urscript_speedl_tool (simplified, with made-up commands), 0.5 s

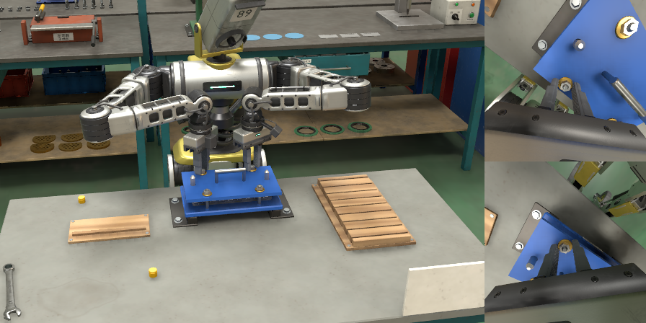R -114 893 1711, 0 100 0, 52 0 85, 26. L 34 894 1735, 0 100 0, -76 0 -65, 26. Base. Camera 1002, 0 45 89, 100 -1 0

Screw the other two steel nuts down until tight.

right: speedl(in_tool([0.000, 0.000, 0.000, 0.00, 0.00, -0.01]), a=5)
right: rq_move(244)
left: speedl(in_tool([0.000, 0.000, 0.000, 0.00, 0.00, -0.01]), a=5)
left: rq_move(255)
set_base([0.000, 0.000, 0.000])
